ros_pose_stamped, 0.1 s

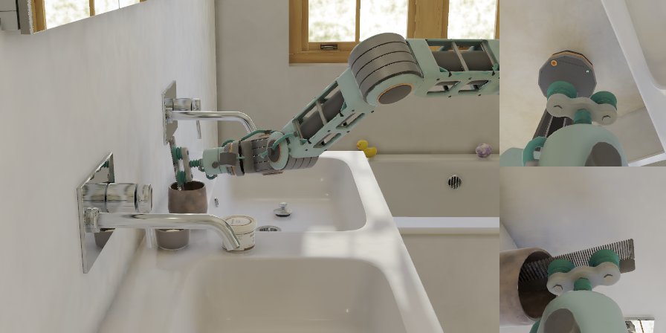R 533 -729 123, 64 -75 -14, 10 -10 99, 0. L 457 -33 254, 0 0 -100, 0 -100 0, 40. Camera 1386 416 507, -65 -71 -26, -73 68 -1
right_pose: {position: {x: 0.5328, y: -0.7288, z: 0.1229}, orientation: {x: 0.706, y: 0.265, z: 0.225, w: 0.617}}
right_gripper: {position: 0.0000}
left_pose: {position: {x: 0.4570, y: -0.0325, z: 0.2544}, orientation: {x: 1.000, y: 0.000, z: 0.000, w: 0.000}}
left_gripper: {position: 0.0400}

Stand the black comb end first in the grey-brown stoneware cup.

right_pose: {position: {x: 0.5330, y: -0.7288, z: 0.1197}, orientation: {x: 0.708, y: 0.265, z: 0.224, w: 0.615}}
right_gripper: {position: 0.0400}
left_pose: {position: {x: 0.4577, y: -0.0335, z: 0.2543}, orientation: {x: 1.000, y: 0.000, z: 0.000, w: 0.000}}
